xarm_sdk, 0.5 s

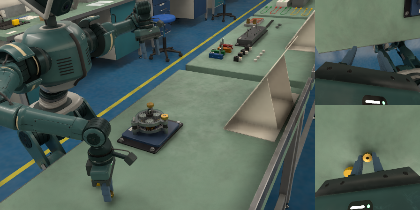R 538 -355 22, 1 0 -100, 50 -87 0, 27. L 272 326 186, 19 -8 -98, -36 -93 0, 61. Base. Camera 1059 -863 669, -48 74 -46, 85 52 -6
right.set_servo_cartesian([538.4, -355.1, 22.2, 179.8, -0.4, 29.9])
right.set_gripper_position(207)
left.set_servo_cartesian([272.0, 326.2, 186.3, 179.7, -11.9, -20.9])
left.set_gripper_position(474)
base.move(0.0, 0.0, 0.0)

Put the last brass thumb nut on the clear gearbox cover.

right.set_servo_cartesian([538.3, -354.8, 61.3, 179.8, -0.4, 29.9])
right.set_gripper_position(165)
left.set_servo_cartesian([271.9, 326.5, 186.2, 179.7, -11.9, -20.9])
base.move(0.1, 0.0, 0.0)
